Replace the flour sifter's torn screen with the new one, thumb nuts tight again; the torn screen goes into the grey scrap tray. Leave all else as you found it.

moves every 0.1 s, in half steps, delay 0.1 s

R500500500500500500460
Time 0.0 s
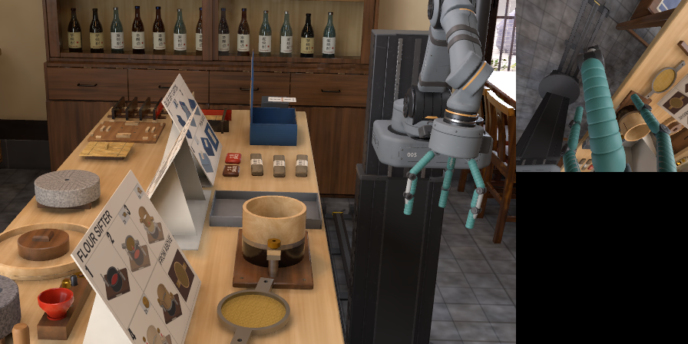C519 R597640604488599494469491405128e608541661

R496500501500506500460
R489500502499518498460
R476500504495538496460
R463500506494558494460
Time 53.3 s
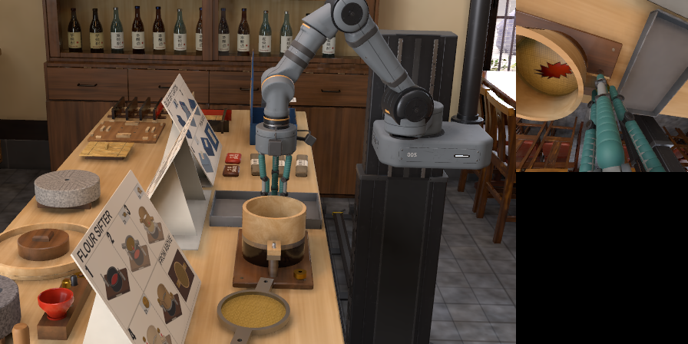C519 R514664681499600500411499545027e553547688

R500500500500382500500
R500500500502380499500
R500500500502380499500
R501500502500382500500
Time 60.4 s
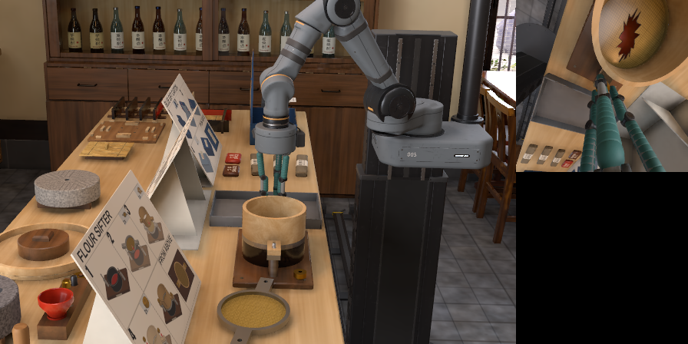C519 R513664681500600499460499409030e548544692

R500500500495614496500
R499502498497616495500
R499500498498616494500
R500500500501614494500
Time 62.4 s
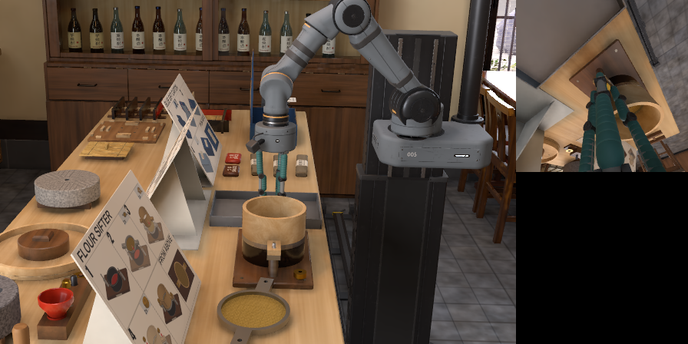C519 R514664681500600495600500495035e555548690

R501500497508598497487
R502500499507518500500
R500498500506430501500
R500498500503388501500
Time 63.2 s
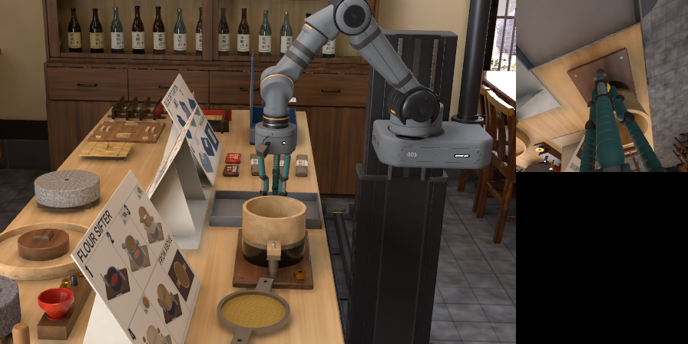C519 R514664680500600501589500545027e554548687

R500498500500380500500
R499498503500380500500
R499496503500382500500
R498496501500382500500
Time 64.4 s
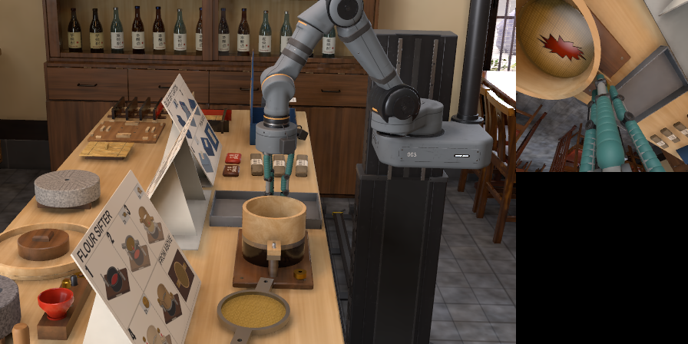C519 R514663681500600500400500499027e550544690

R498494501500382500500
R498494501500380500500
R498494501500380500500
R500494500500380500500
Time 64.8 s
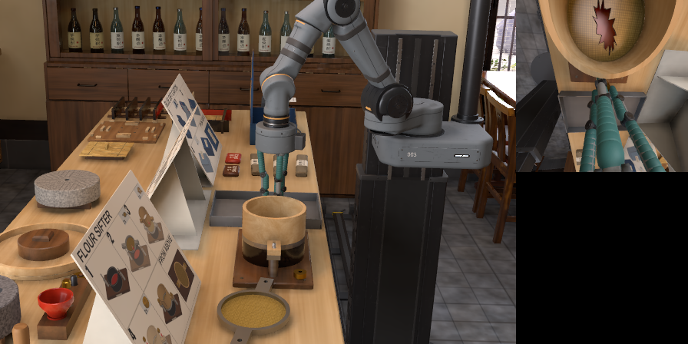C519 R514663681500600500438500421027e548543692

R500496500500390500500
R500500500500432500500
R501502502499478498500
hold
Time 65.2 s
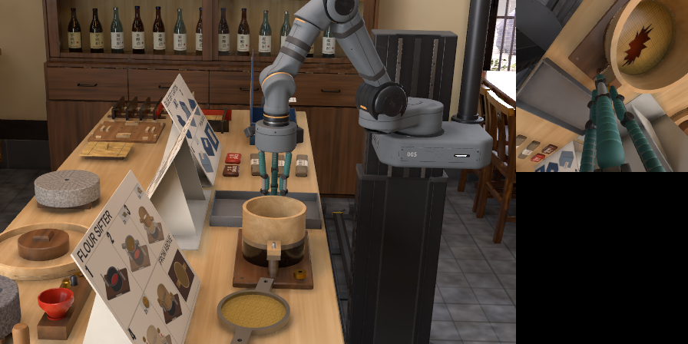C519 R513663681500600501497501400027e547542694

R502500499500500500500
hold
R500498500
R500494500
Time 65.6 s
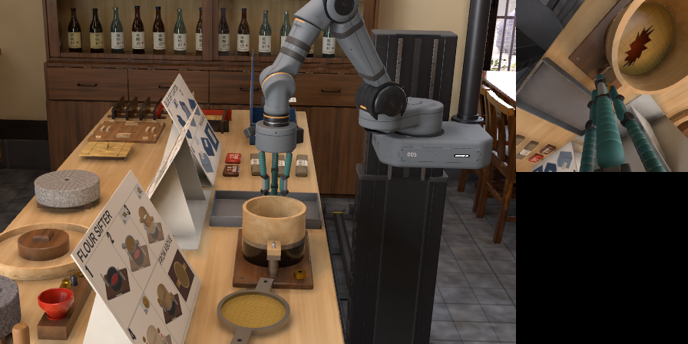C519 R514663680500600500498500400027e547542694

R498488501
R494480502500504500500
R485476503500510500500
R467480505500518500500
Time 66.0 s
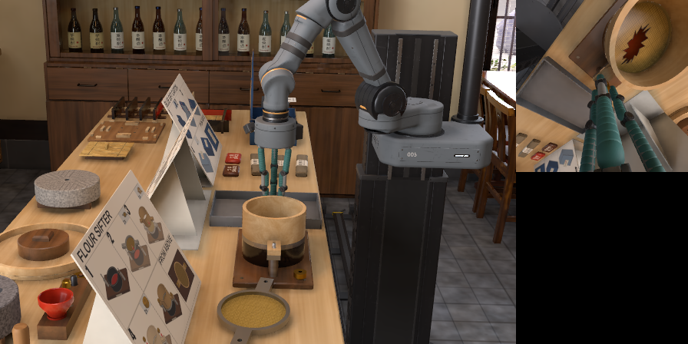C519 R513659681500600500496500400027e548541695

R452488508500526500500
R446508510500530500500
R449528510500530500500
R463552506499520503500
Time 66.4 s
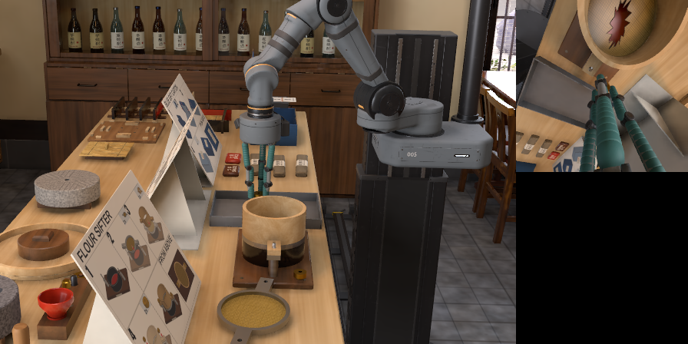C519 R503659683501600501476501403027e544543696

R478568503499512503500
R493572500
R498570501
R503556501
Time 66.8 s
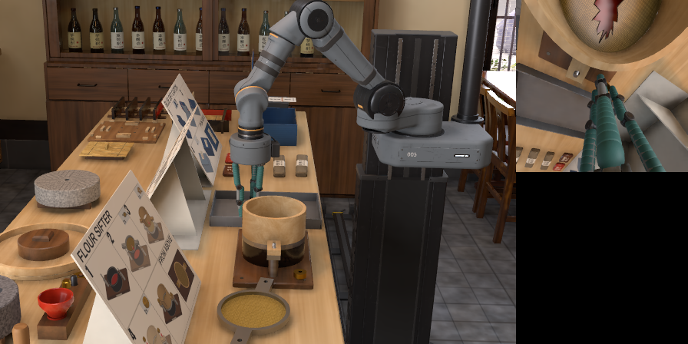C519 R499674684500600501468501405027e533552694

R502540499
R502524499
R500512500
hold
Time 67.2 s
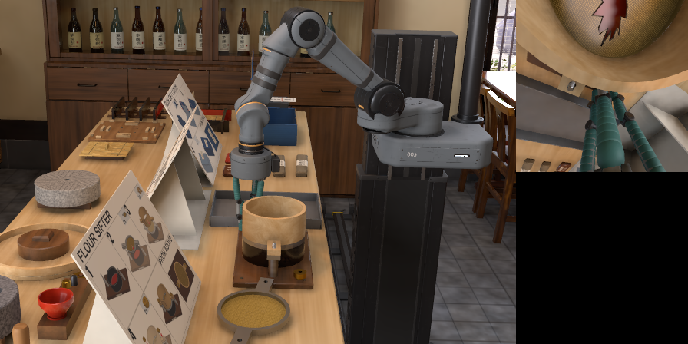C519 R499682684500600500468500405027e528557692

R500500500500500500511
hold
hold
hold
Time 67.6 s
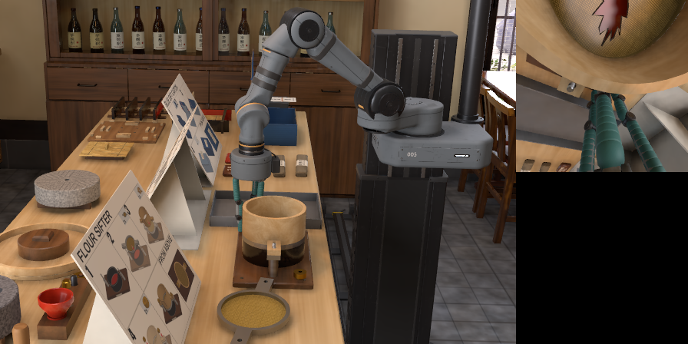C519 R499682684500600500468500405035e528558692

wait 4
R500502500
hold
hold
hold
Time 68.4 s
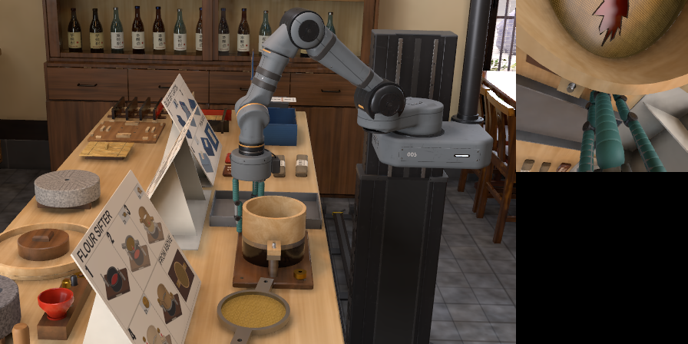C519 R499682684500600500468500405038e528558692

R500488500
R500472500
R500448500
R502428499
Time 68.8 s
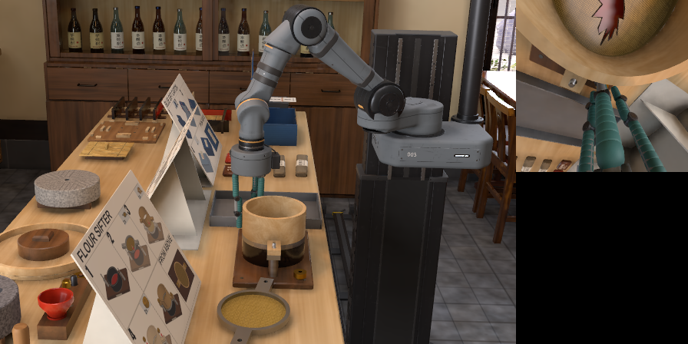C519 R499678684500600500468500405038e529556693

R502408499
R500396500
R499402498499510498500
R498416494496524498506
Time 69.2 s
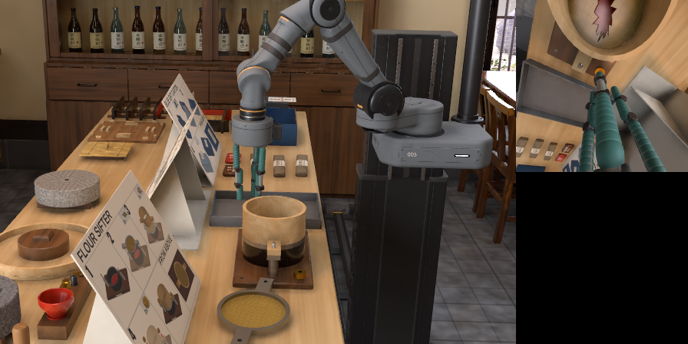C519 R499657684499600500468500405038e540546696

R498438487492544498500
R499462484488564496500
R498482479486582493500
R496494476483594490500
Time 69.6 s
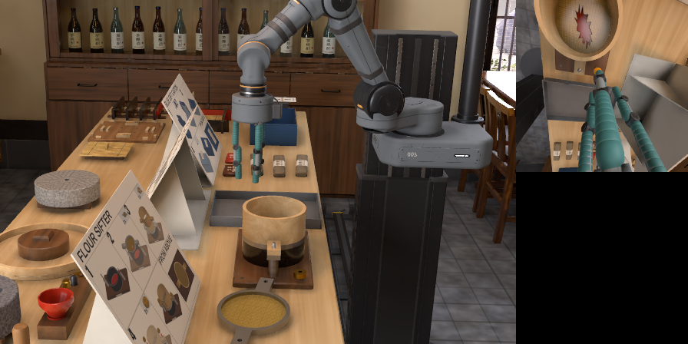C519 R498646681499600493434494425044e547541700

R495498475484598487500
R496498473483598485500
R496500473482598481500
R498500475483598478500
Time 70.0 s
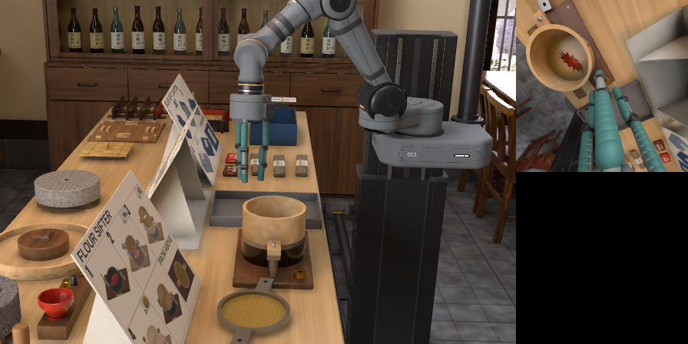C519 R497645675499598481401497489044e547541700

R495498475483598475500
R496498473482594474500
R496498476481594469500
R496498476482594466500
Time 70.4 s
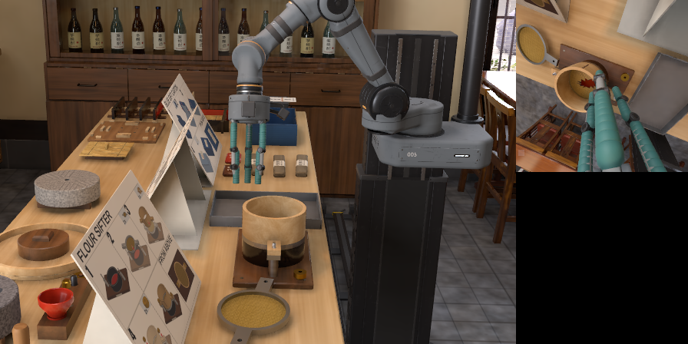C519 R497645670499595468420518557044e546542700

R496498476483592464500
R496498473480592460500
R496498473481590457500
R496498476482586456500
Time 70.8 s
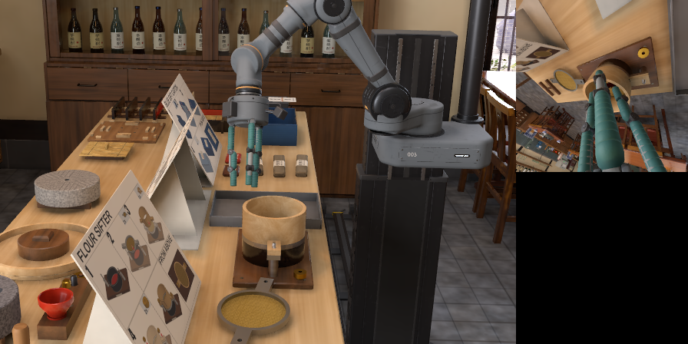C519 R496644664498589455484544588044e545544701

R497498478485576457500
R499498481486564461500
R498498487488546472500
R497498492493528483500
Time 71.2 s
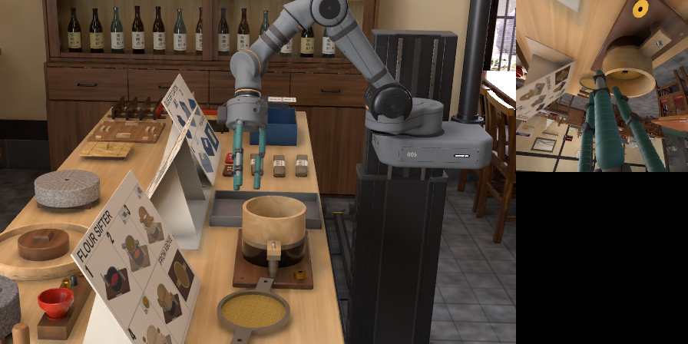C519 R495644660498584446544549575044e543545702

R499500496497514492500
hold
R500500500500500500500
hold
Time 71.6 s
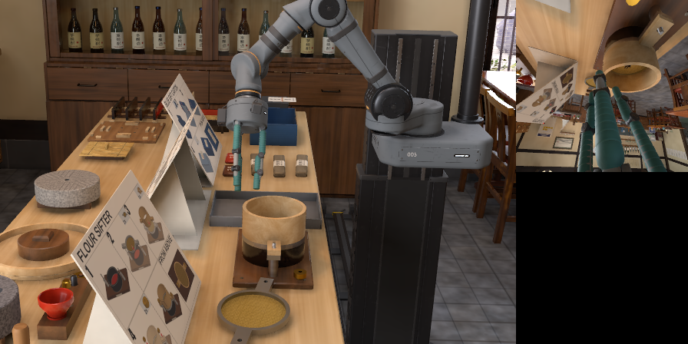C519 R495644659497583444553548569044e543546702

hold
R502506499
R502512496
R500524493
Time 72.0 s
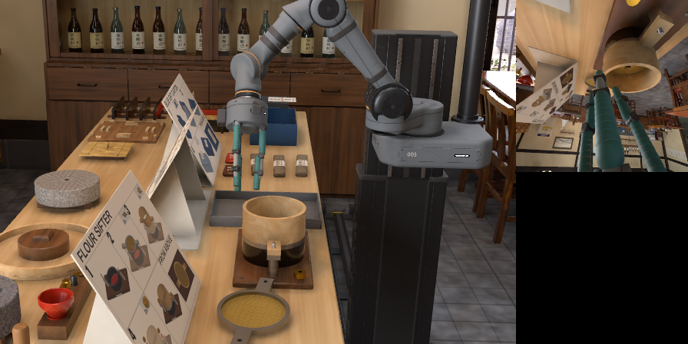C519 R495645659497583444553548570044e542546702

R499534488
R498542487
R500546486
R499544488
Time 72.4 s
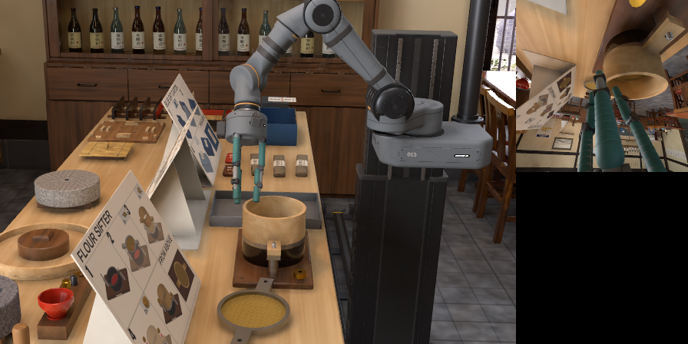C519 R495653656498583444553548570044e539549700

R499538488
R500526493
R499516496
hold
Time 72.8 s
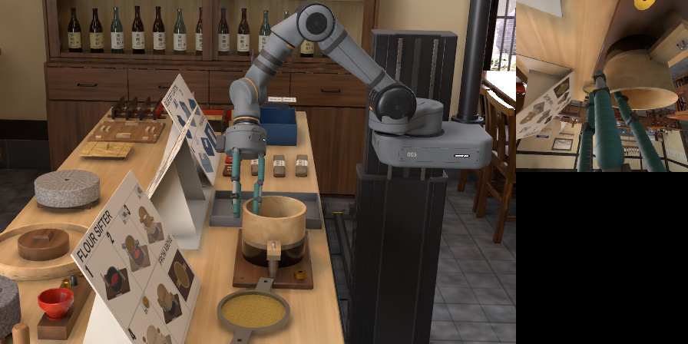C519 R494660654498583444553548570044e535554698

hold
R502500499
R502500499500500500460
R500500500500500500460
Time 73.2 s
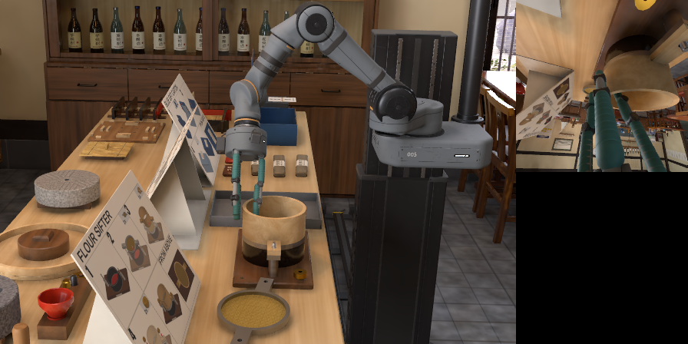C519 R495660654497583444553548570044e535555698

R500500500500500500460
R500500500500500500462
R500500500
hold
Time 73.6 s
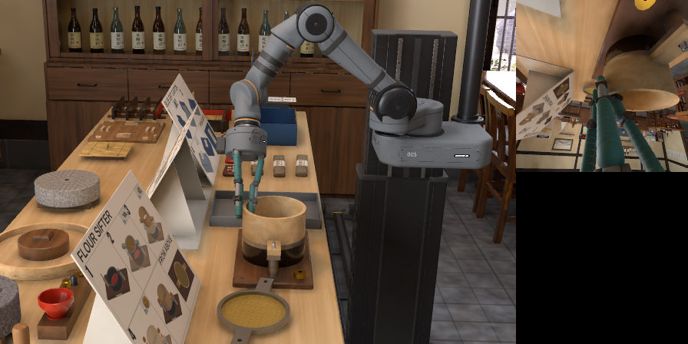C519 R495660654497583444553548570018e535555698

hold
hold
hold
hold
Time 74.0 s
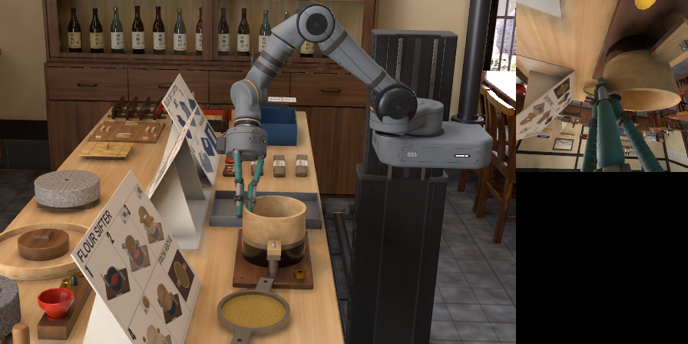C519 R494660654497583444553549569014e535554698

hold
hold
R501494502
R501484502
R501466502
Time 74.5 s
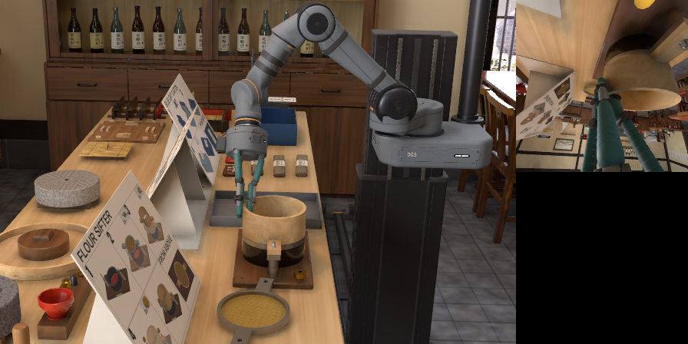C519 R495660654496583444554549569014e535554698

R499452503
R501444509502500499500
R500444522503504498500
R505458543505512497500
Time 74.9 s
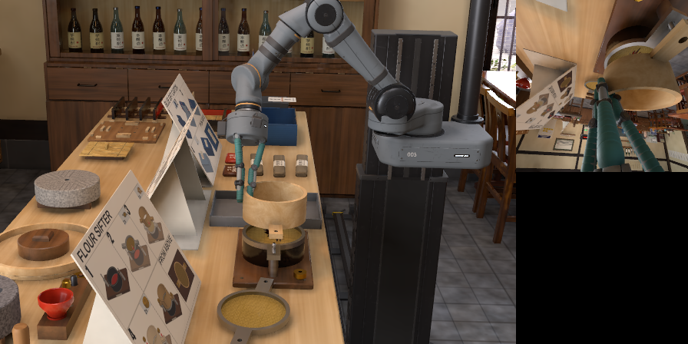C519 R495649655496584445554548569013e540549699

R507474563507518496500
R507490585508526494500
R508500601510532493500
R511504609510534493500
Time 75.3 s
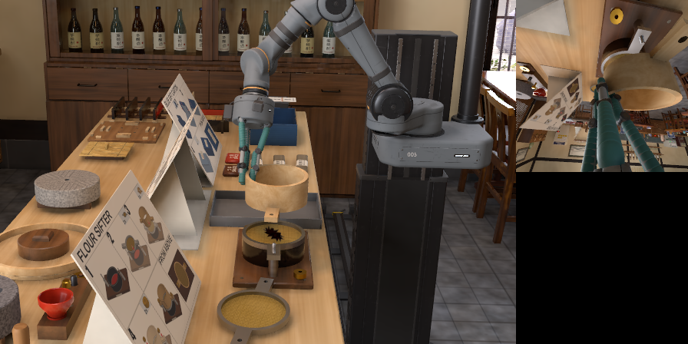C519 R496645670490586451566543562013e547543704

R511504609510534493500
R511504609508534494500
R510504607509534496500
R510504607508534497500
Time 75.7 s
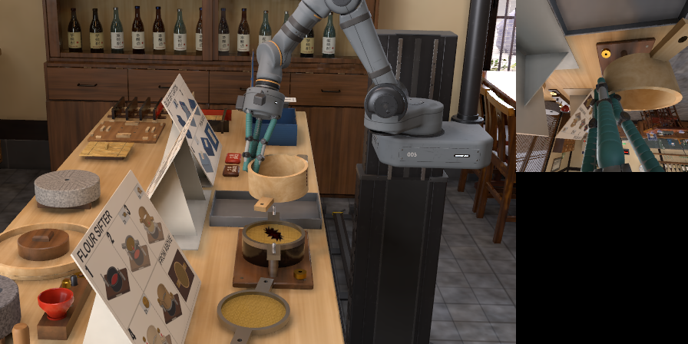C519 R499645694481589460581538545013e554539712

R508504608506534498500
R509504610506534498500
R510504611504536499500
R510504607503536501500
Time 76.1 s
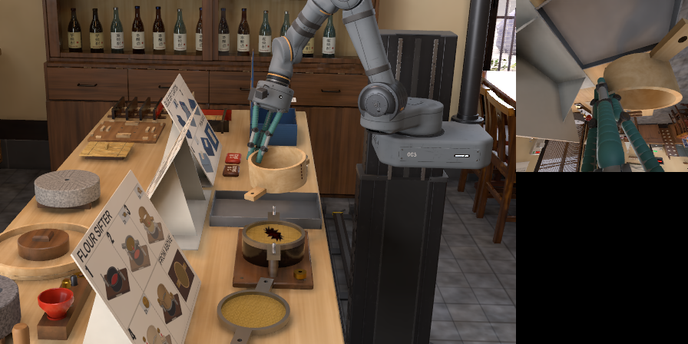C519 R502646717472591470590536524013e558537719

R510504607504536502500
R511504609504536502500
R511504609502534503500
R509504610501534504500
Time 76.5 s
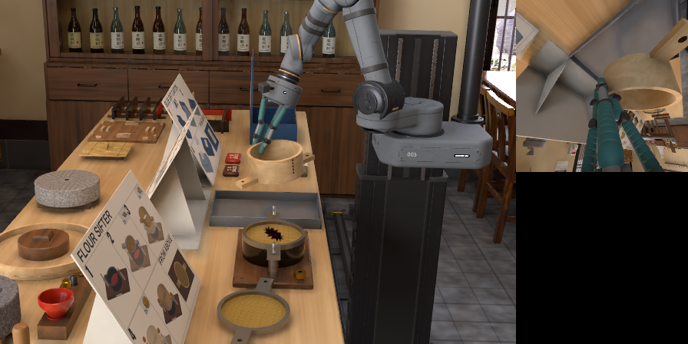C519 R505647740463591480593538499013e561536727

R508502608499536506500
R510502607497536507500
R512502608498534508500
R511502609497534509500
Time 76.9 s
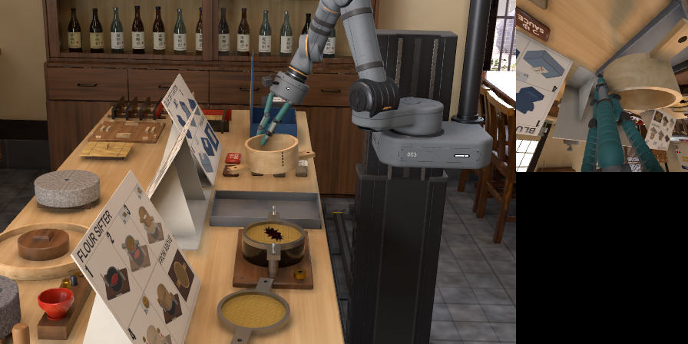C519 R507648764454588490587542475013e561538737

R510504607497534509500
R509510598497530509500
R510518585497526509500
R508536565497520507500
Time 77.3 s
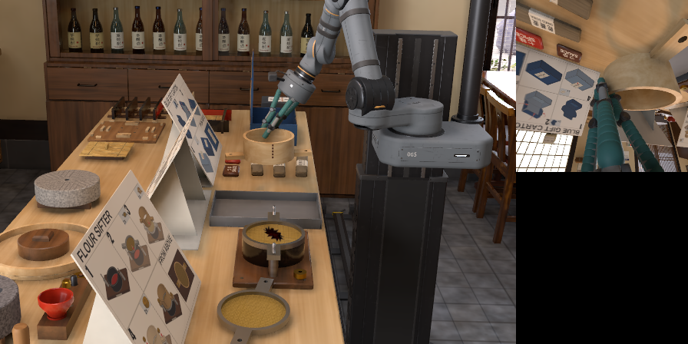C519 R510649786446584499575547454013e562541750

R505552543499514506500
R501564519499508503500
R501564504
R501548497
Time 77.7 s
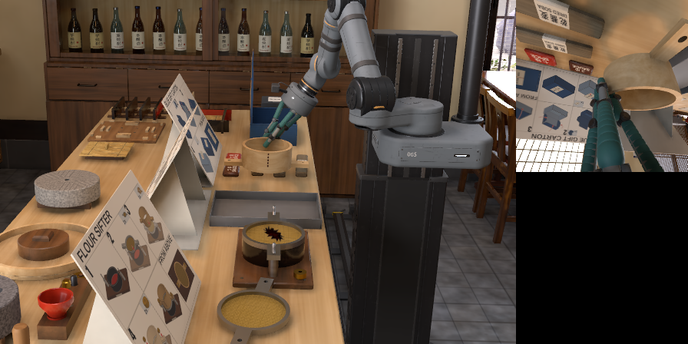C519 R511661795444583503569549447013e562549761

R499530496
R501514497
hold
hold
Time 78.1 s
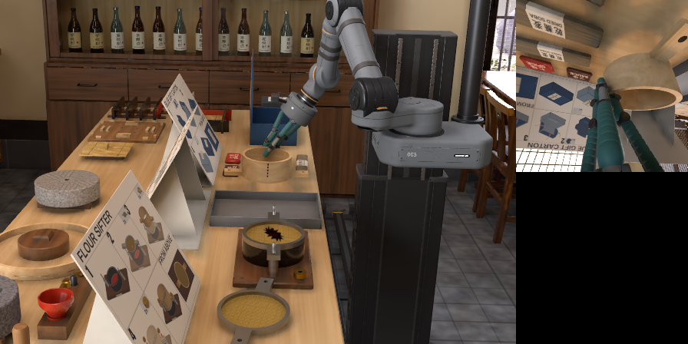C519 R511667794444583503569549447013e561555764

R499500498
hold
hold
R500508500
R500516500497504499500
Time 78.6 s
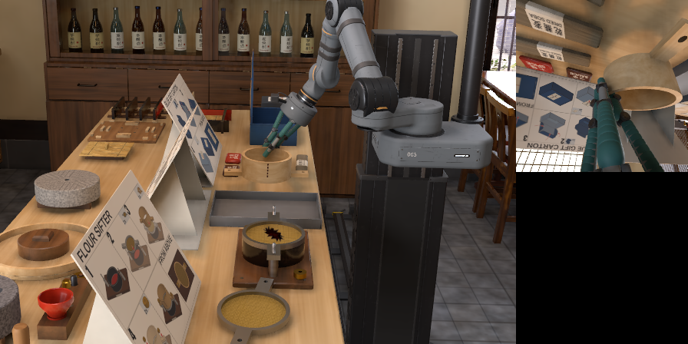C519 R511667794444583503569549447013e561555764

R499528498499506498500
R499536498499506498500
R502536499499504498500
R502532499499504498500
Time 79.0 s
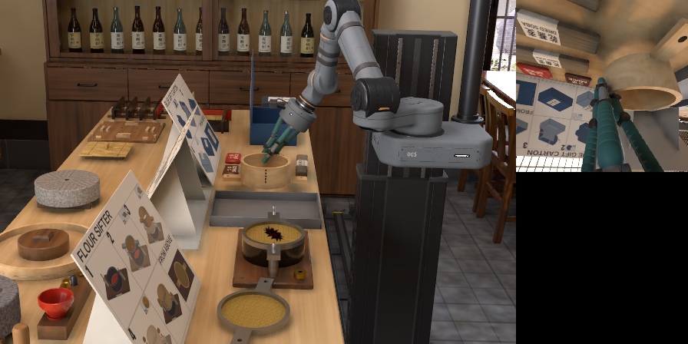C519 R511673794445583504568548445013e560559766

R500522500
R500512500
hold
R500500500500500500525
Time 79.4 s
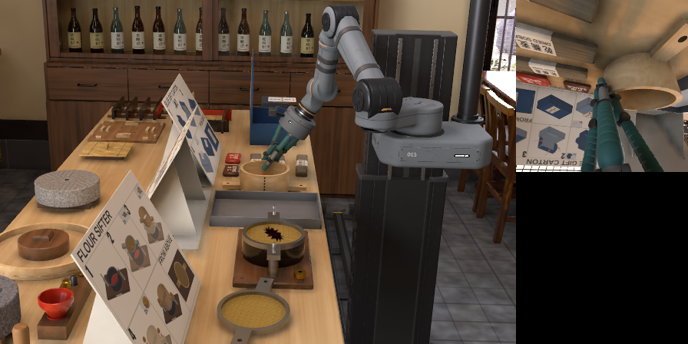C519 R511678794445584505567547443013e559563767

hold
hold
hold
hold
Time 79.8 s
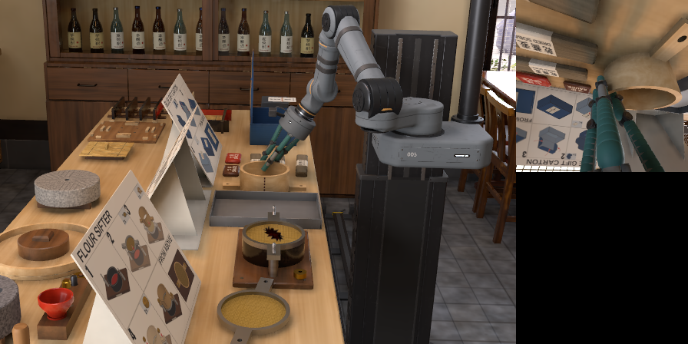C519 R511678794445584505567547443026e559563767

hold
hold
hold
R503492501
R504480499
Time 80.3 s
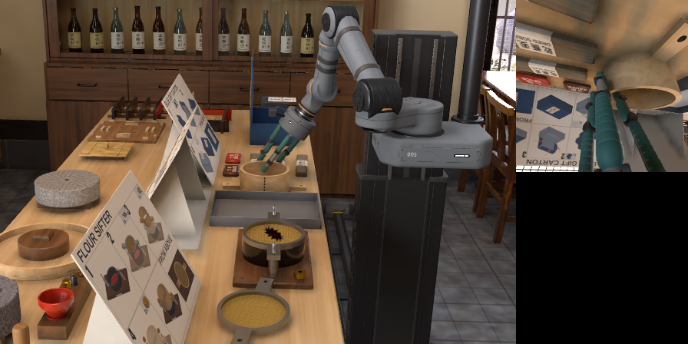C519 R511678794445584505567547443038e559563767

R504462499
R507446500
R509430499
R509424499
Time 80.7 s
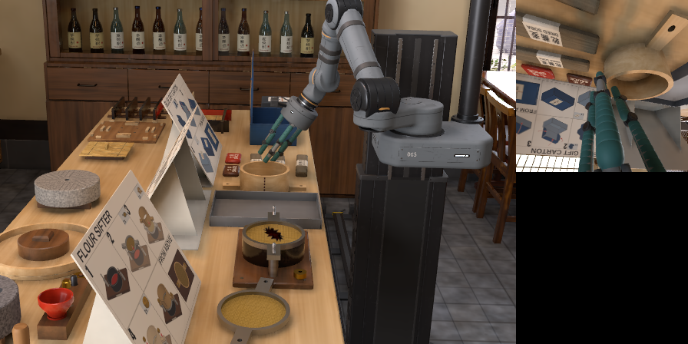C519 R512668794445584505567548443038e561556764

R507428500
R507440500
R506456501
R504472499
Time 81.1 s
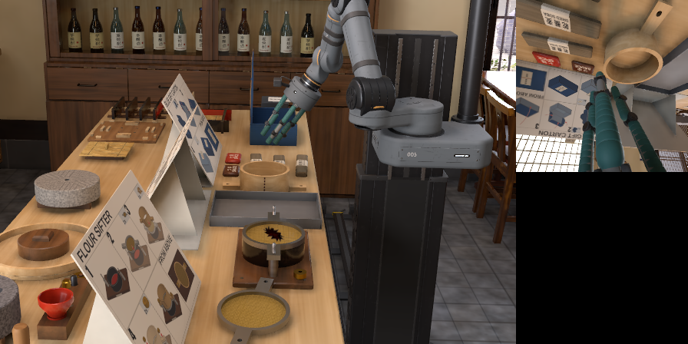C519 R514654794445584506567548443038e564545757

hold
R500498500
hold
hold
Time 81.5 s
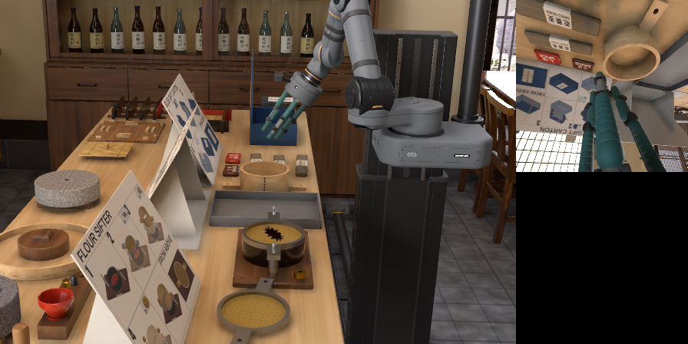C519 R515651794445584505567547443038e564543755

B501500500
B507500500
B519500500
B534500500
B545500500
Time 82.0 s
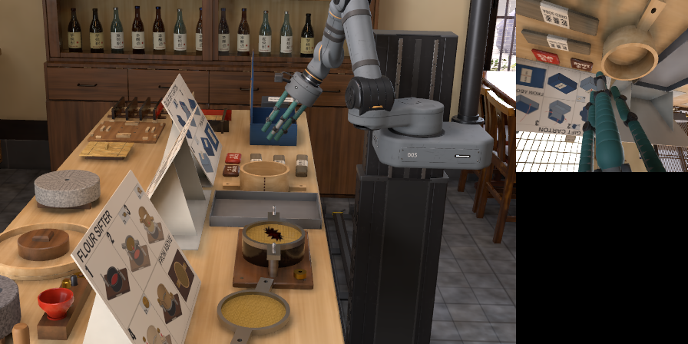C519 R515651791445584504567547443038e564543752

B554500500
B560501500
B562501500
B560500500
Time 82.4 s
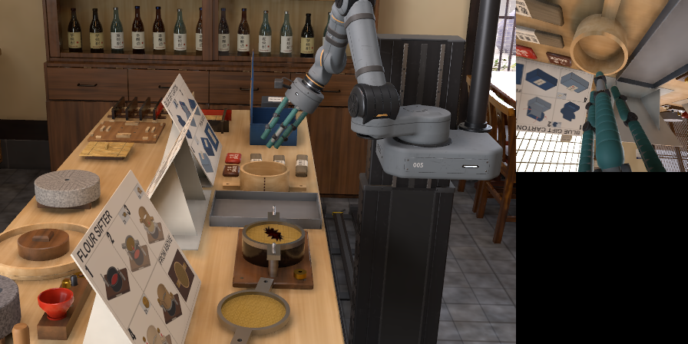C519 R514651768445584505567547443038e564543730

B554500500
B546500500
B535500500
B522500500
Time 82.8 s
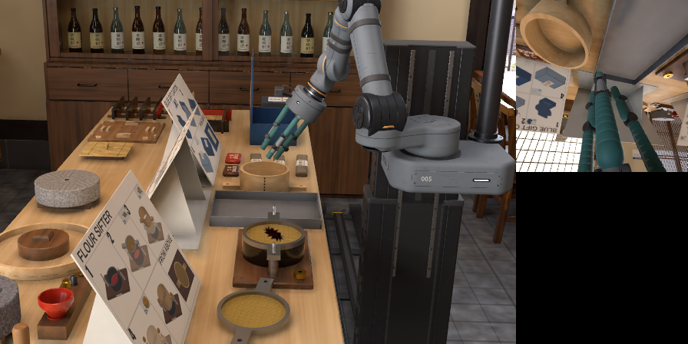C519 R514651744445584505567548443038e563543705

B509500500
hold
hold
R498500489505492497504 B501500500
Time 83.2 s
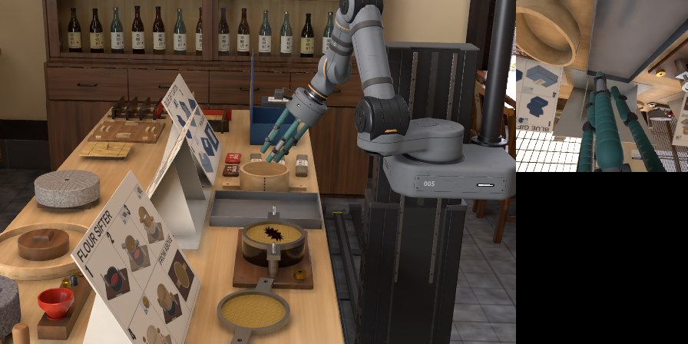C519 R514651738445584505567548443038e563543699

R495502472513480494500
R491502451522464490500
R490504435529450485500
R487506420534436482500
